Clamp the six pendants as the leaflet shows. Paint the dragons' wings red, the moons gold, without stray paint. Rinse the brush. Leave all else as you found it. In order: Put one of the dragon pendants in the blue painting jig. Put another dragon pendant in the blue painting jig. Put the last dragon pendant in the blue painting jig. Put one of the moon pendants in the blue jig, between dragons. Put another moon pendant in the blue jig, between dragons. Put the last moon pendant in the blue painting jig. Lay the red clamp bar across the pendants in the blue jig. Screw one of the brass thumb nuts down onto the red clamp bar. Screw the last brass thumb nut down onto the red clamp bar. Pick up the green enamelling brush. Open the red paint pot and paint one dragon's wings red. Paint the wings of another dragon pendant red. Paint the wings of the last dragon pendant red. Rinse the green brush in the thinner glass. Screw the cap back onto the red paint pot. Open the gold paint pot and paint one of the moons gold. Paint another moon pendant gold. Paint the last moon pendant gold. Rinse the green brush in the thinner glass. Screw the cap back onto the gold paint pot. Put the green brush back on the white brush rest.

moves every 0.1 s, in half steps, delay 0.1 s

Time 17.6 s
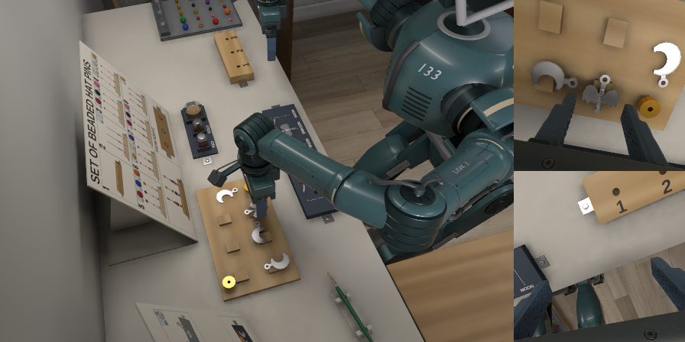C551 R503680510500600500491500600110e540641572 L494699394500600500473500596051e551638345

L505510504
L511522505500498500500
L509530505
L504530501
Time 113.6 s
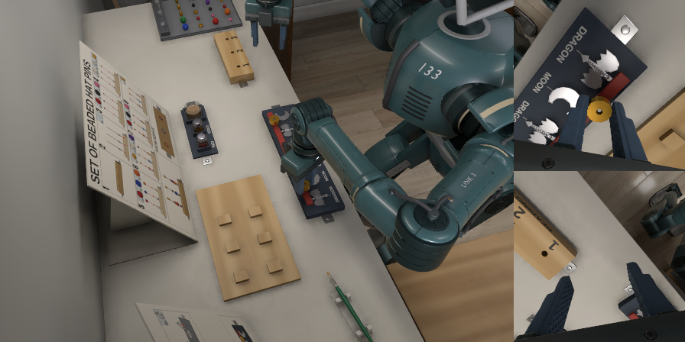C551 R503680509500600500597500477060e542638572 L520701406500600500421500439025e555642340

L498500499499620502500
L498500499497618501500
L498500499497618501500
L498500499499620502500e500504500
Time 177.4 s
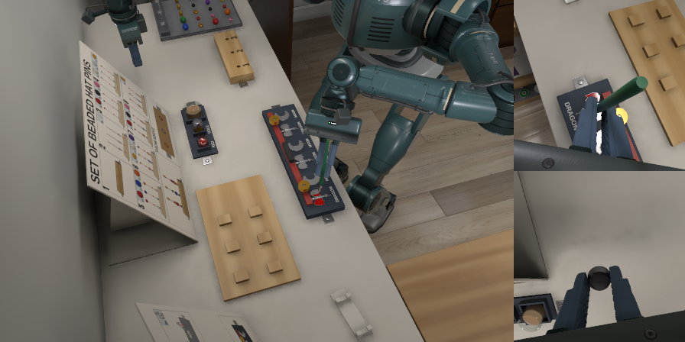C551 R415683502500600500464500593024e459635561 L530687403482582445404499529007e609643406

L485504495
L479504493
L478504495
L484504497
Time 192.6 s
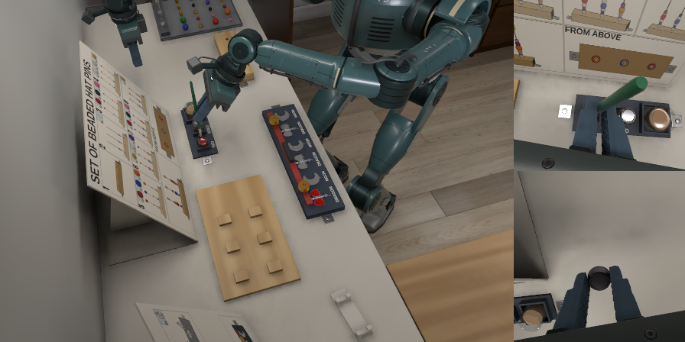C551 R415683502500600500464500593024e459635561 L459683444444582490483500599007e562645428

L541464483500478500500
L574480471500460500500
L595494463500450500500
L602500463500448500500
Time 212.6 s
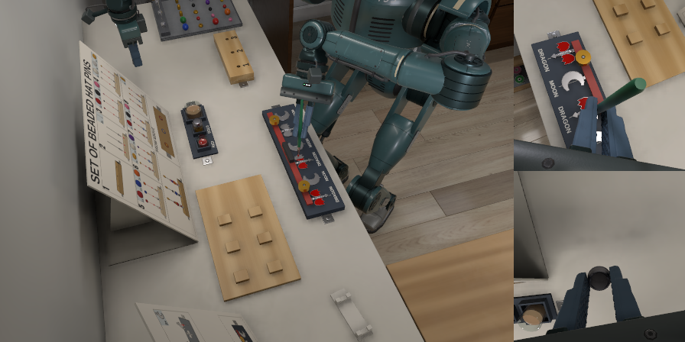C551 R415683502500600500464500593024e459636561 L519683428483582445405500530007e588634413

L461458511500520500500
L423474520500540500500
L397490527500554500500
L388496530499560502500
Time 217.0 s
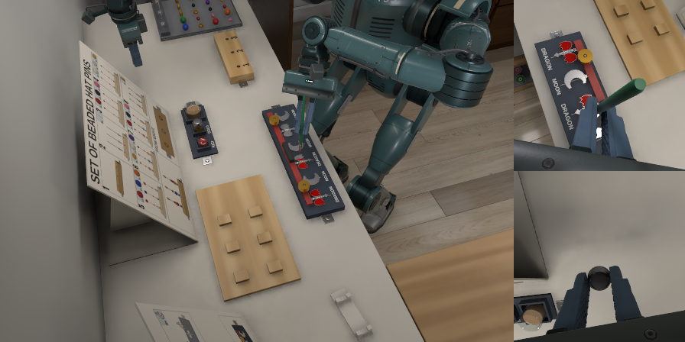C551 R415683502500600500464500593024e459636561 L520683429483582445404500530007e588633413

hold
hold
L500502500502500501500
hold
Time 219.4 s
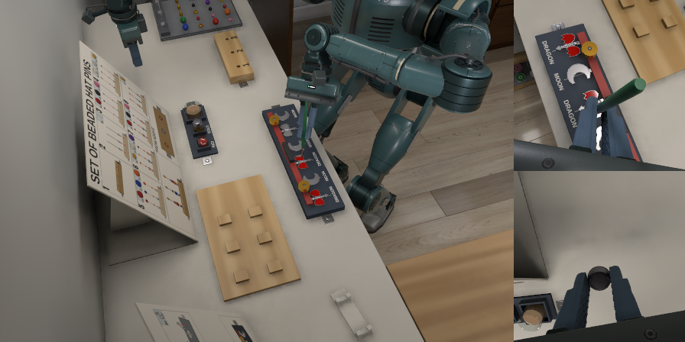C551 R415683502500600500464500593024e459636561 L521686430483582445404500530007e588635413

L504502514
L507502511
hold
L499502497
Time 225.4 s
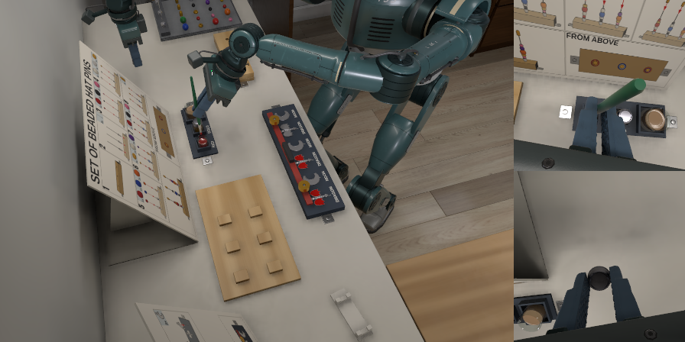C551 R415683502500600500464500593024e459636561 L460678445443581489481500598007e562641428

L603494505500440500500
L608498509500436500500
L610502509501434498500
L613502508501434498500
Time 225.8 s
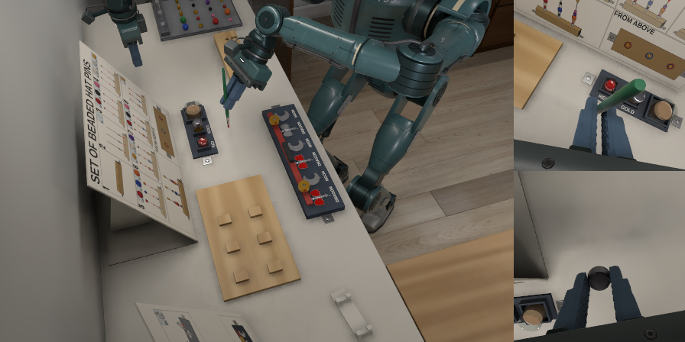C551 R415683502500600500464500593024e459636561 L480675446451581468445499584007e570633423

L614502510501434498500
L612504510501436498500e506472508
L598516509501444498500e507464513
L579532508501454498500e503462516
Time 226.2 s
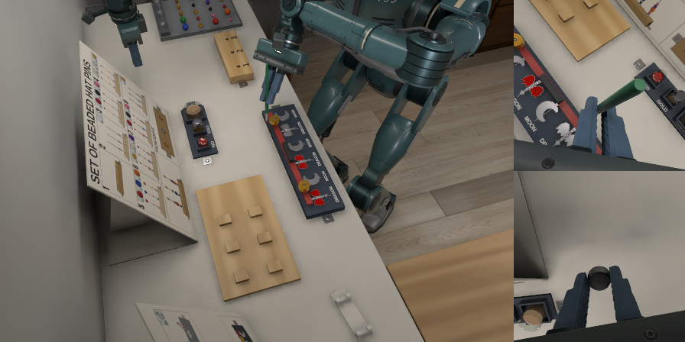C551 R415683502500600500464500593024e459636561 L503676449470581450413499550007e573628424

L546546506501472498500e497474516
L516550503e491496508
L502538501
L500520500
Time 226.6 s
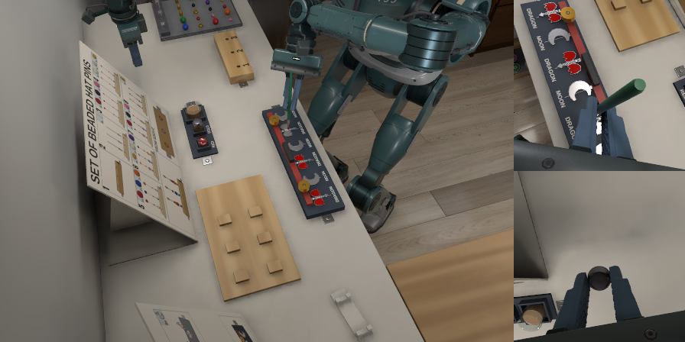C551 R415683502500600500464500593024e459636561 L514684450482581444404499529007e572623426

hold
hold
hold
L494502492
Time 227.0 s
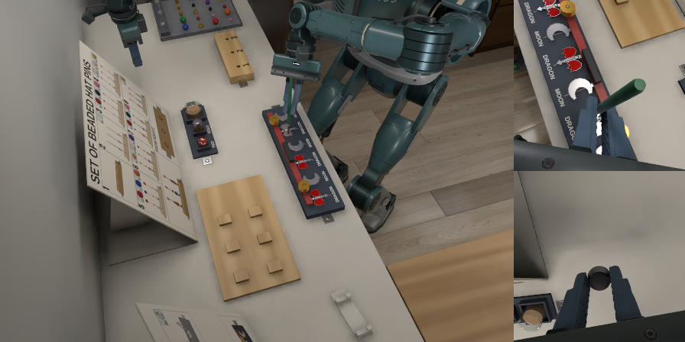C551 R415683502500600500464500593024e459635561 L514686450483581444404500529007e572624426

L490502484
L490502484
L492502493
L491502503
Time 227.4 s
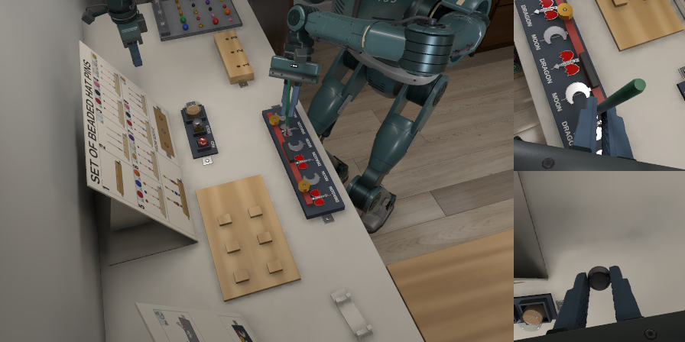C551 R415683502500600500464500593024e459635561 L513686448483582445404500530007e572624425

L489502509
L493502510
L500502508
L509502505
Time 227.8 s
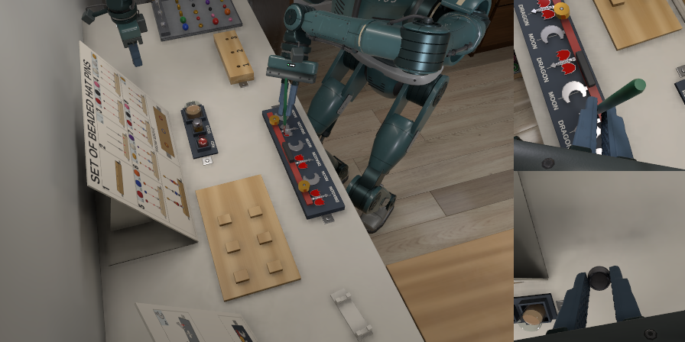C551 R415683502500600500464500593024e459635561 L511686449483581444404500529007e571624427

L518502503
L524502503
L524502503
L518502503
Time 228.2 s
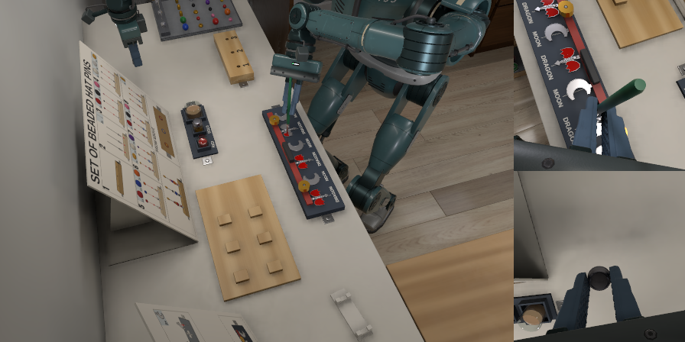C551 R415683502500600500464500593024e459635561 L514686450482581444405499530007e572624426

hold
L499502502
L493502502
L488502498
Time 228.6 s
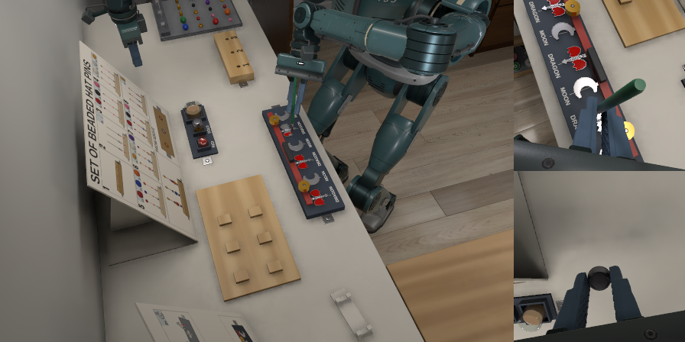C551 R415683502500600500464500593024e459635561 L516686450482581444404499529007e573624425

L488502492
L500502487
L512502489500500500500
L513502493
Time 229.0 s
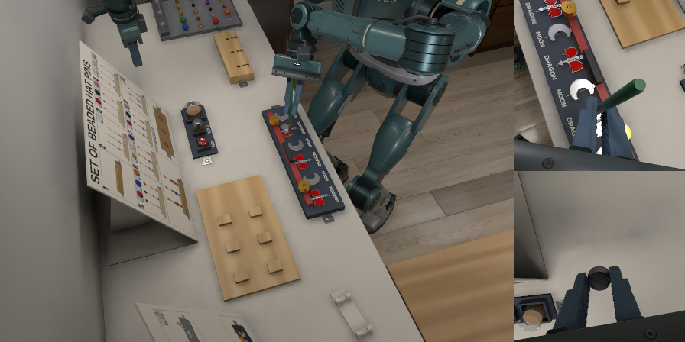C551 R415683502500600500464500593024e459635561 L515686449483582445404499530007e573624425

hold
L499502502
L494502505
L497502501
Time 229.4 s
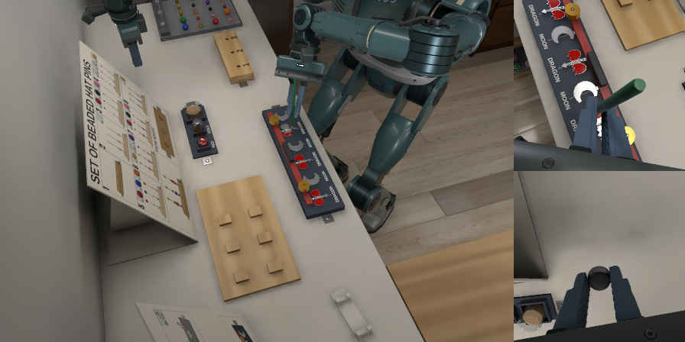C551 R415683502500600500464500593024e459635561 L516686448482581444404499530007e574624424

L504502499
L507502498
hold
L497502501
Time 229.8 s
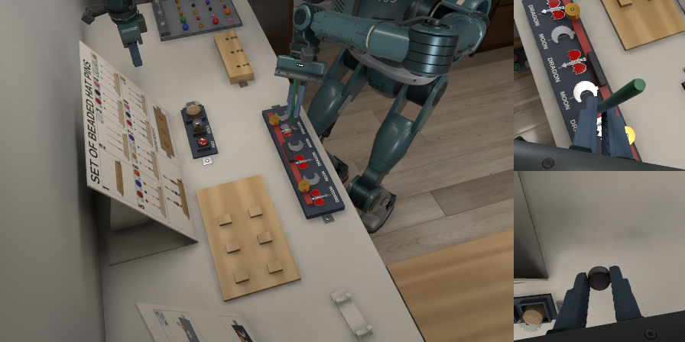C551 R415683502500600500464500593024e459635561 L516686448482581444405499530007e574624424

L493502502
L497502501
L504502499
L507502498
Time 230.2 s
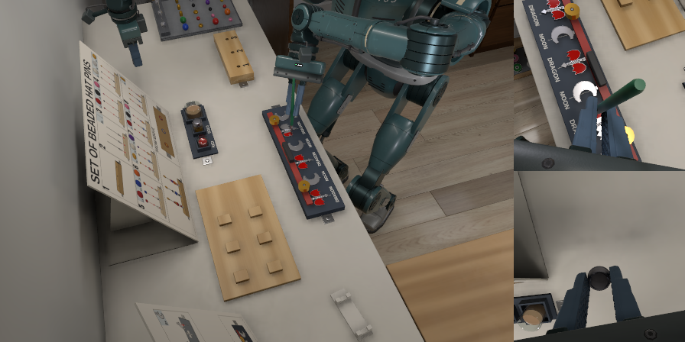C551 R415683502500600500464500593024e459635561 L516686449483581444404500529007e573624425

L503502499
L492502498
L485502495
L476502497
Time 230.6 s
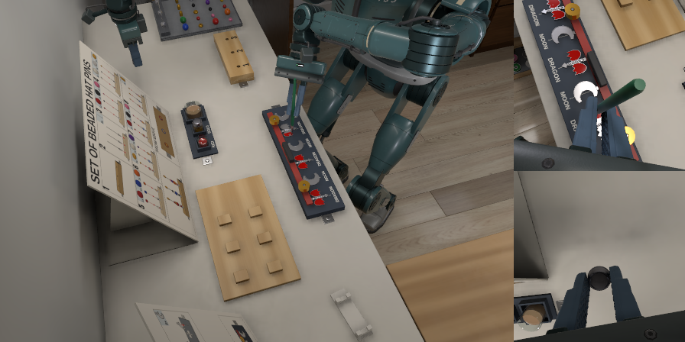C551 R415683502500600500464500593024e459635561 L516686448483582445404500530007e574624425

L477502499
L485502502
L494500500
L500490500
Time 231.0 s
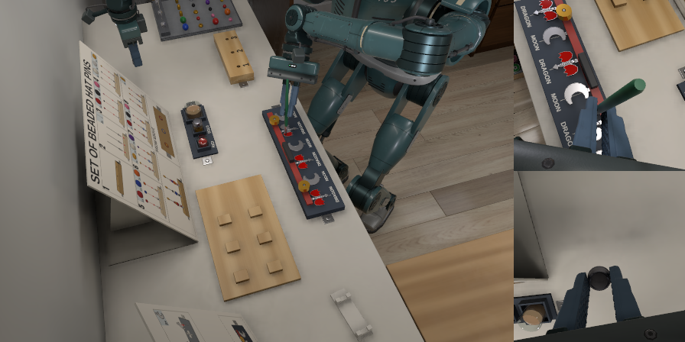C551 R415683502500600500464500593024e459635561 L512686448483582444404501529007e571624426

L506478502
L506480502
hold
hold
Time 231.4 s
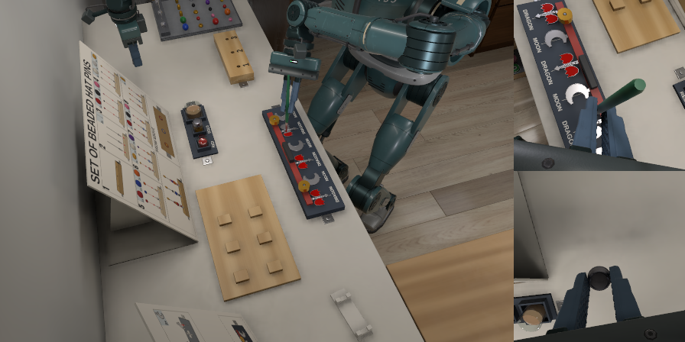C551 R415683502500600500464500593024e459635561 L513683448483582445404500530007e573623426

L500480500
L494460500500504500500
L467458498500520500500
L435474494498538499500
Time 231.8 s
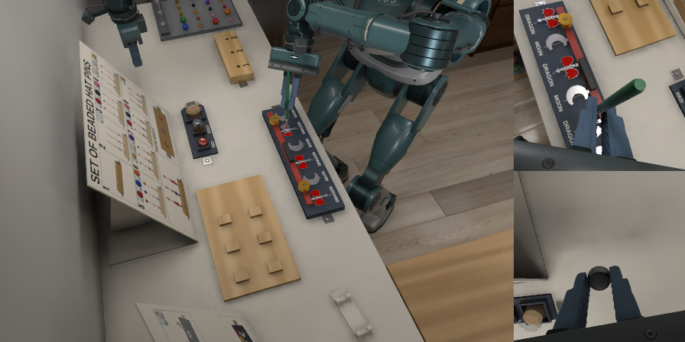C551 R415683502500600500464500593024e459635561 L512679448482582445405500531007e574621426

L408486492500552500500
L395496493499560502500
L391500493499564502500
L389502493499566502500
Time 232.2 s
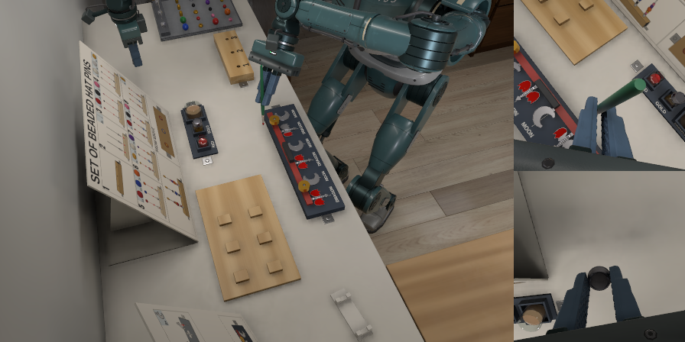C551 R415683502500600500464500593024e459635561 L495675447465582454421500561007e572623426

L391500493499566502500
L393500494499564502500
L397504495499562502500
L407512496499556502500
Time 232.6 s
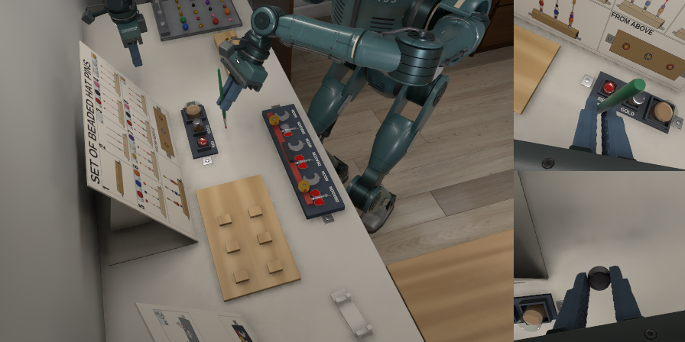C551 R415683502500600501464500593024e459635561 L472675445448582475457500590007e568631426

L442528499501536503500
L477544501
L496550501500504500500
L500546500
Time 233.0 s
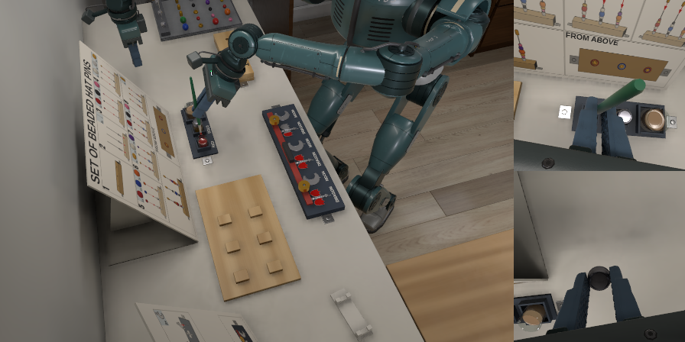C551 R415683502500600500464500593024e459635561 L459681444443581490482499598007e562639428

L501528503
L502510501
hold
hold
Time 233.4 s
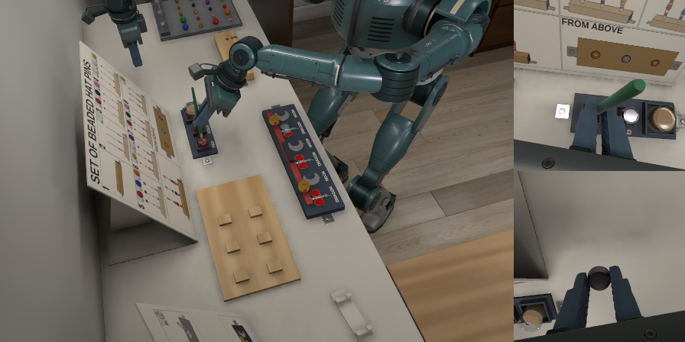C551 R415683502500600500464500593024e459635561 L459687445443581490483500599007e562642428

L500492500
L500482500
L500476500
L500478500
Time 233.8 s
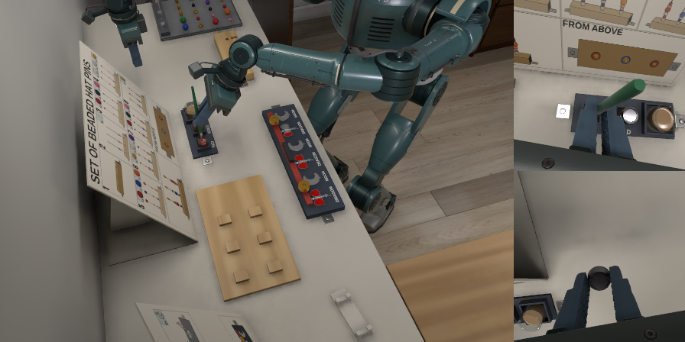C551 R415683502500600501464500593024e459635561 L459685445443582491483500599007e562641428

L500486500
hold
hold
hold
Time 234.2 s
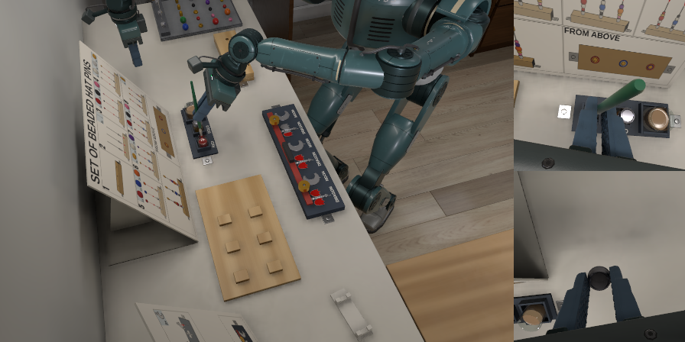C551 R415683502500600500464500593024e459635561 L459682445443582491483500599007e562639428

hold
L500478500
L508458500499494502500
L543460503499474502500
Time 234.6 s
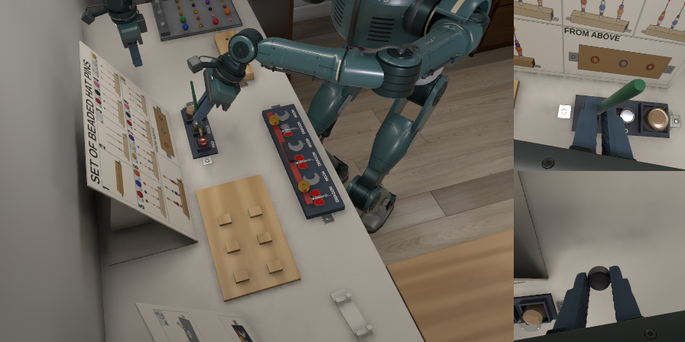C551 R415683502500600501464500593024e459635561 L459681445443582491483500599007e562639428

L580480506500452500500
L603494507501440498500
L608500509501436498500
L612502510501434498500
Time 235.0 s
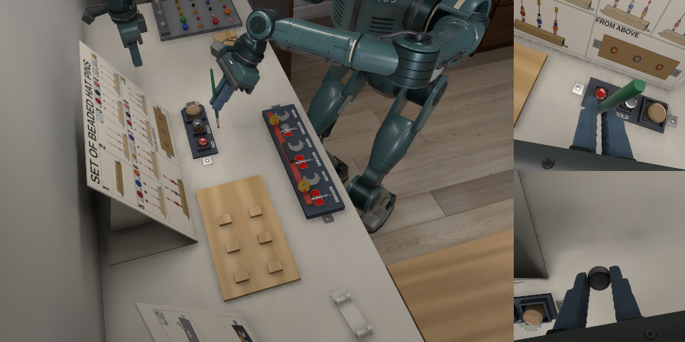C551 R415683502500600500464500593024e459635561 L473675446447581474456499590007e569630426

L612500510501434498500
L612500510501434498500e513462510
L612504510501436498500
L598518509501442498500
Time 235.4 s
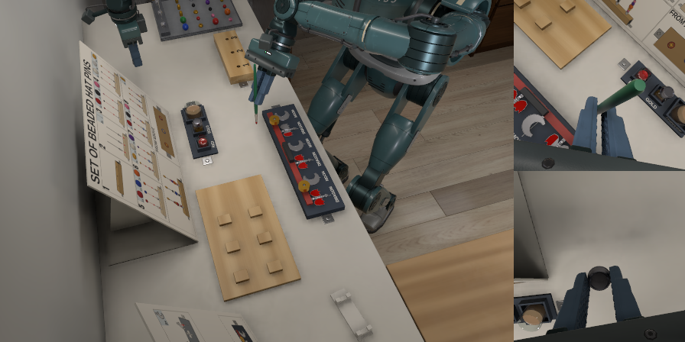C551 R415683502500600500464500593024e459636561 L497675448465581454420499560007e573622426

L575534509501454498500
L540548506501472498500
L512550502
L500536500
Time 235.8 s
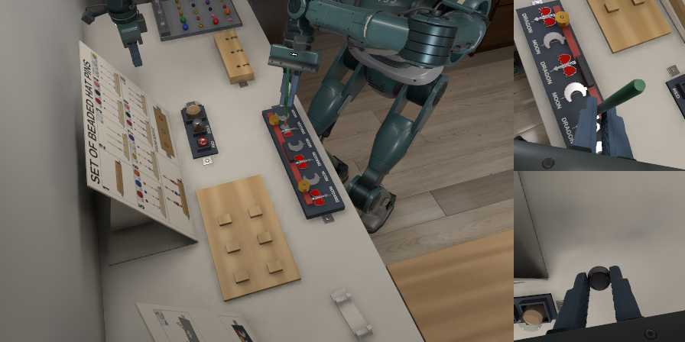C551 R415683502500600500464500593024e459636561 L512681450482581445405499530007e572621427

L498520499
hold
hold
hold
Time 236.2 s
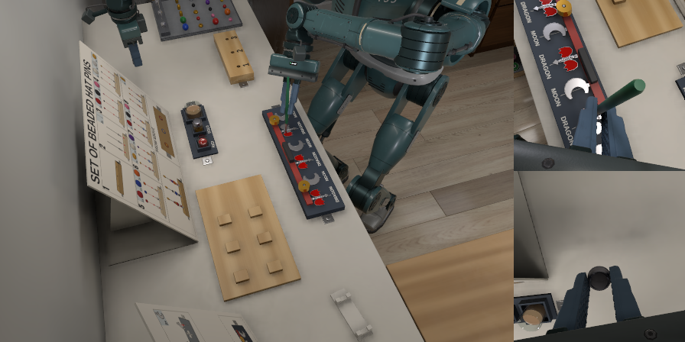C551 R415683502500600500464500593024e459636561 L512686450483581445404500529007e571624427

L495502503
L492502504
L492502500
L494502494
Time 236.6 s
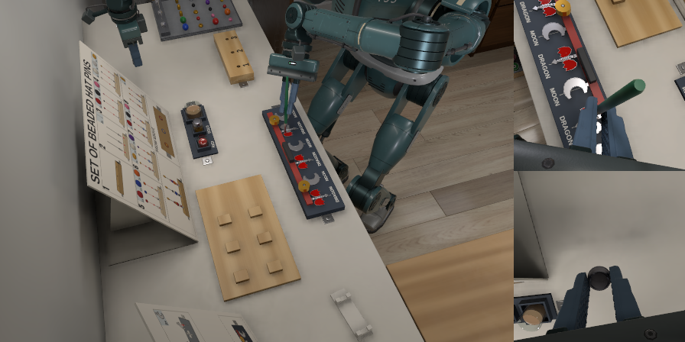C551 R415683502500600500464500593024e459636561 L512686450483581444404500529007e570624427

L497504497499500502500
L501504503
L506504506
L515504507
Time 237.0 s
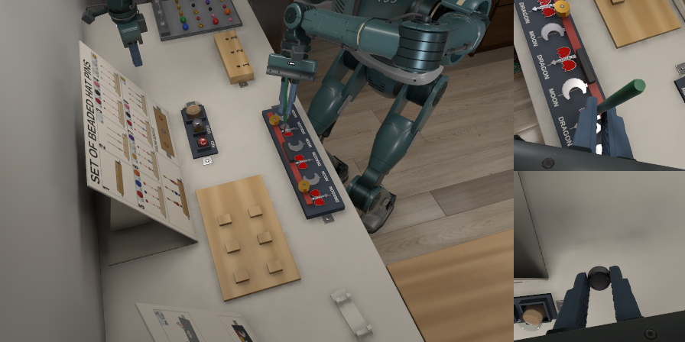C551 R415683502500600500464500593024e459636561 L512686450483581444404500529007e570624428

L521504507
L521504507
L513504504
hold
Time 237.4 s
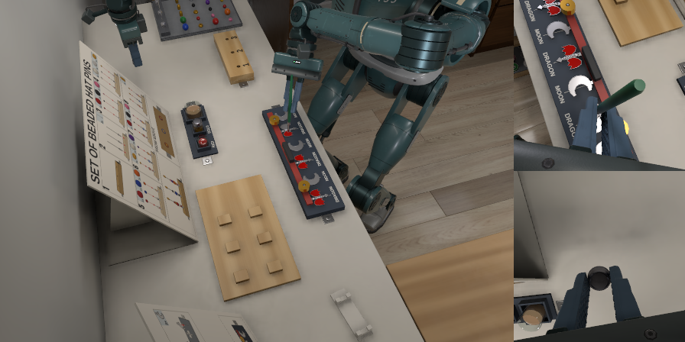C551 R415683502500600500464500593024e459636561 L515686451482581444404499529007e571623427

L501504496
L498504493
L501504496
L503504503
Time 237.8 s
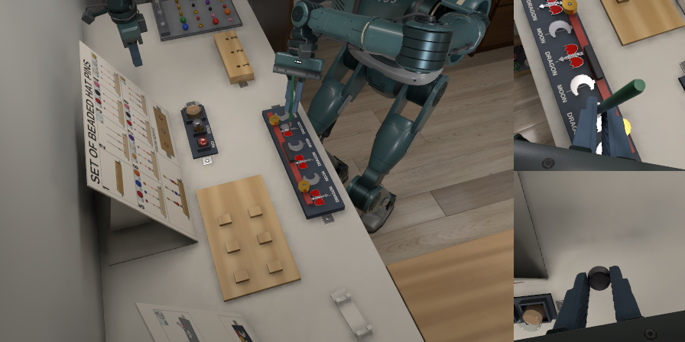C551 R415683502500600500464500593024e459636561 L515686451482581444404499529007e572623426

hold
hold
L499504497
L497504495
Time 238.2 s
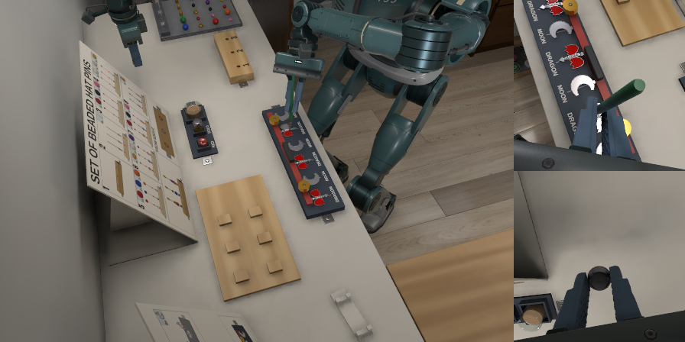C551 R415683502500600500464500593024e459636561 L515686451482580443404499529007e571623427

L501504498
L503504503
hold
L501504503
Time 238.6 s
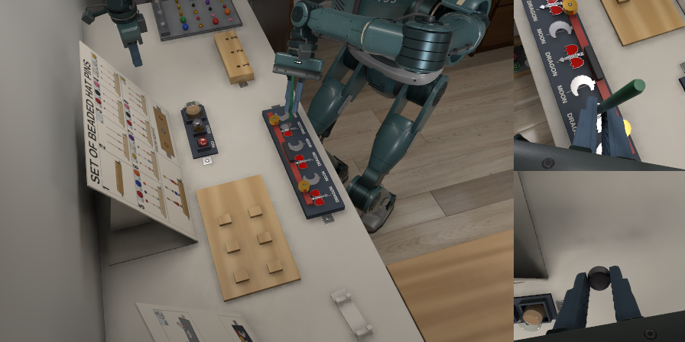C551 R415683502500600500464500593024e459636561 L515686451482581444404499529007e571623427

L494504500
L486504498
L478504495
L480504492
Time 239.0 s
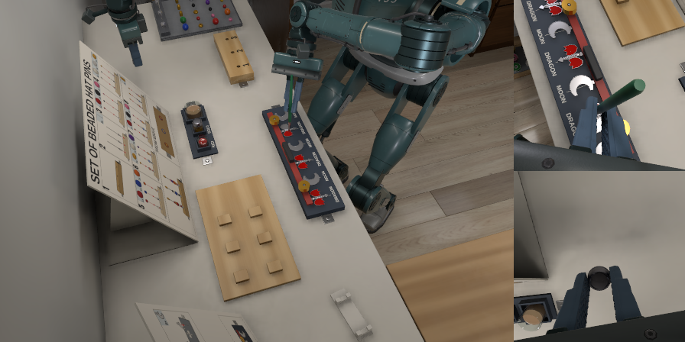C551 R415683502500600500464500593024e459636561 L514686451483581444404500529007e571624427

L485504493
L493502496
L500490500
L503480503
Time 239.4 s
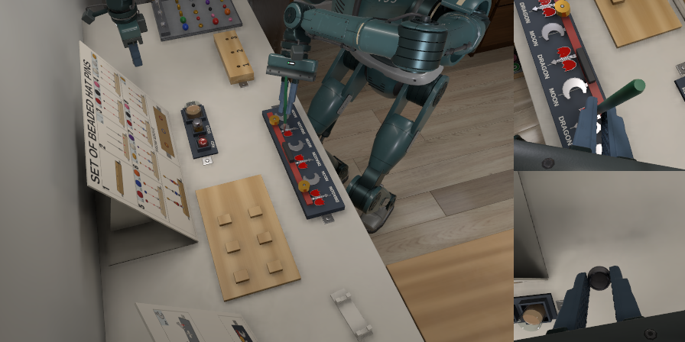C551 R415683502500600500464500593024e459636561 L512686450484581444404501529007e570624428

L501484517
L497498530
L495508524
L497512510
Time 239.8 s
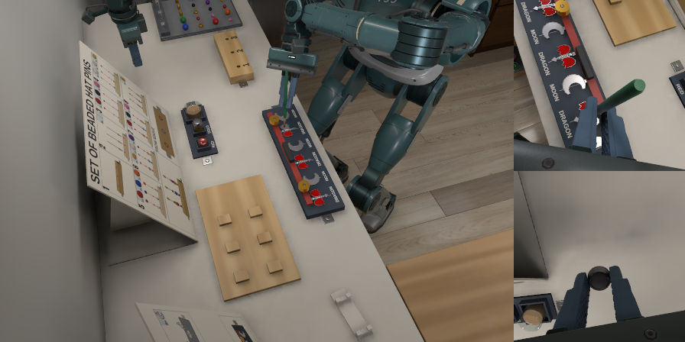C551 R415683502500600501464500593024e459636561 L511684454483581444404500529007e569623429

L500514500
L500512500
hold
hold
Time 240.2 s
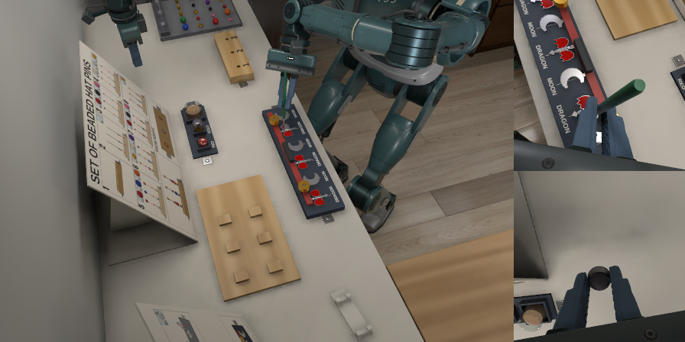C551 R415683502500600500464500593024e459636561 L511686455483581444404500529007e567624430

L497504495
L496504492
L493504496
L492502500
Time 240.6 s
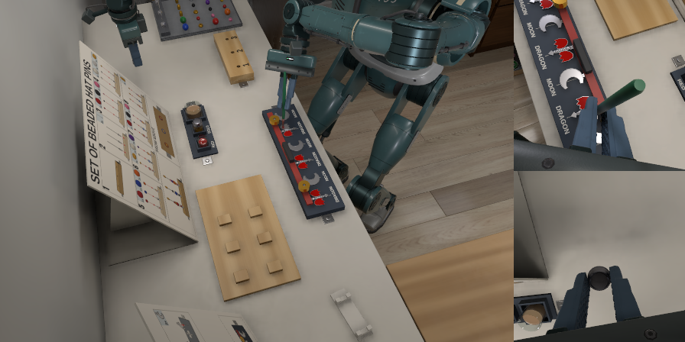C551 R415683502500600500464500593024e459636561 L511686454483581444404500529007e567624430

L496502499
L501504496
L509504497
L516504501
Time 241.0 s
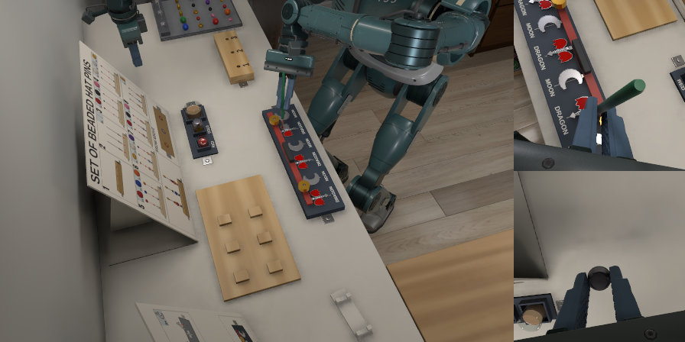C551 R415683502500600500464500593024e459636561 L510686454483581444404500529007e567624430

L522502503
L522504505
L514504502
hold
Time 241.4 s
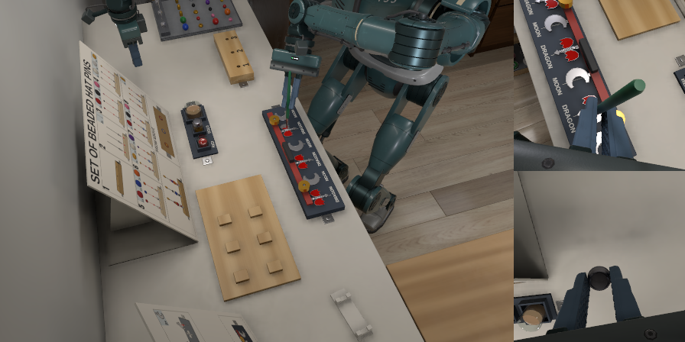C551 R415683502500600500464500593024e459636561 L514686455482581444404499530007e569623429

L499504502
L494504505
L499504502
L505504497
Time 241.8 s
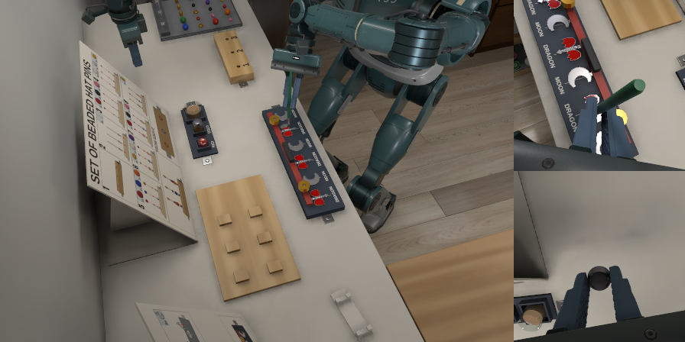C551 R415683502500600501464500593024e459636561 L514686455483581443404500529007e568623429

hold
hold
L497504501
L495504503
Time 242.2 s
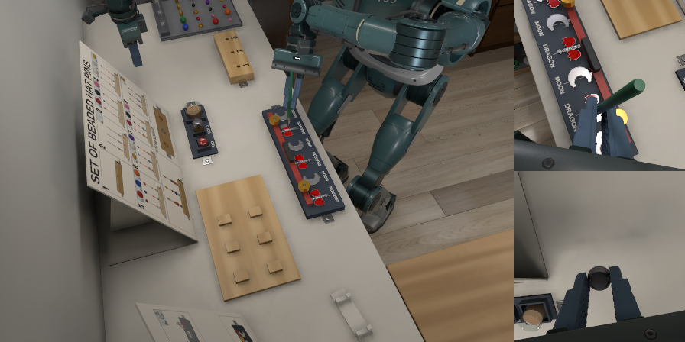C551 R415683502500600500464500593024e459636561 L514686455482581444404499530007e569623429

L497504501
L503504499502502501500
L505504497
L503504499
